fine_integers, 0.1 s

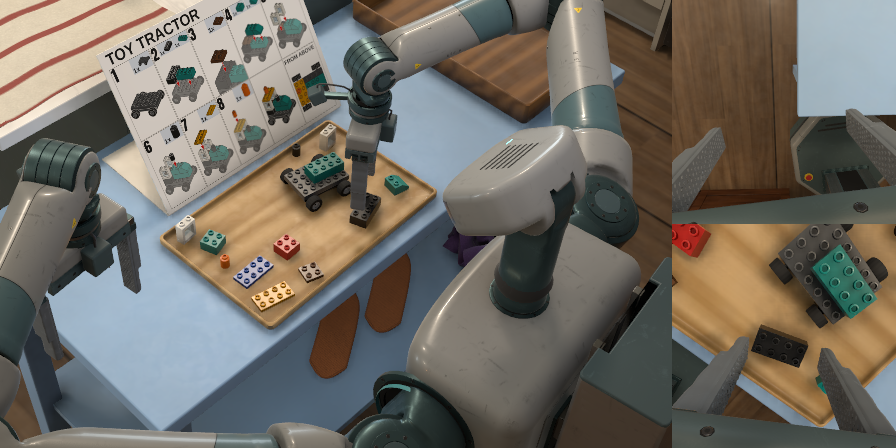R 482 -306 70, 0 0 -100, 42 -91 0, 73. L 518 251 248, 0 0 -100, 0 -100 0, 128. Camera -216 749 1358, 39 -55 -74, -79 -61 3
48222,-30601,6973,-30646,-6764,-49,7349,51772,25116,24792,-31406,-15,44,12800

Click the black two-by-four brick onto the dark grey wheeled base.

47440,-30505,5628,-31115,-4122,-35,7349,51772,25121,24779,-31406,-15,23,12800
